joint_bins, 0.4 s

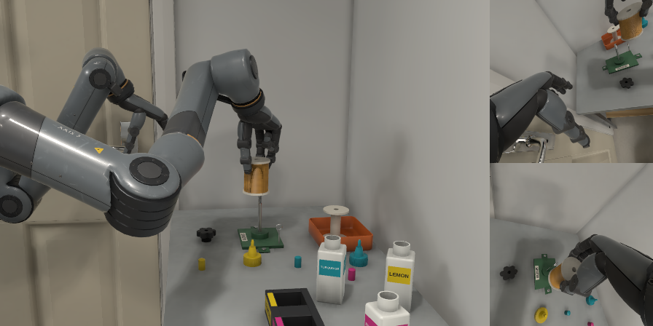R joints 45 46 -30 108 54 -81 24, 626 -135 1036, -2 0 -100, 89 46 -2, 43, tips 17 16 124, 26 76 125, 6 77 125, -14 43 56. L joints 22 -3 -21 129 -12 -115 20, 493 113 1034, 0 0 -100, -100 0 0, 96, tips 17 13 122, 29 -106 123, 6 -107 125, -18 -107 121. Torso joints 658. Base. Camera 48 -1073 1300, 49 84 -23, 86 -51 0

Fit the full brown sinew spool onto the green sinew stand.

147 108 112 99 115 132 135 76 128 128 128 128 128 128 128 128 128 128 128 128 128 128 128 128 128 128 128 255 128 128 128 128 128 128 128 128 128 128 128 128 128 128 128 128
